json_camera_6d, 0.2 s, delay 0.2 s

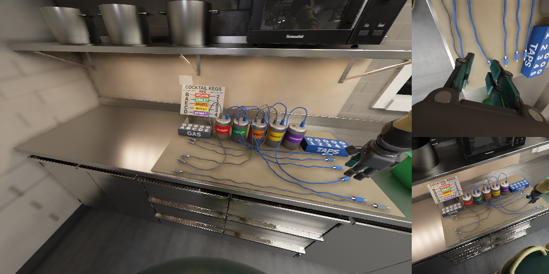R 602 133 555, 19 63 75, 56 -70 45, 36. Base. Camera 604, 0 -80 -60
{"arm": {"position": [0.602, 0.133, 0.555], "rotation": [-0.807, -0.335, 0.486, 0.558, -0.700, 0.445], "gripper": 0.036}, "base": [0.000, 0.000, 0.000]}

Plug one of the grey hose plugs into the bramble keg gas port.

{"arm": {"position": [0.682, 0.194, 0.542], "rotation": [-0.919, -0.209, 0.335, 0.388, -0.632, 0.671], "gripper": 0.036}, "base": [0.000, 0.000, 0.000]}
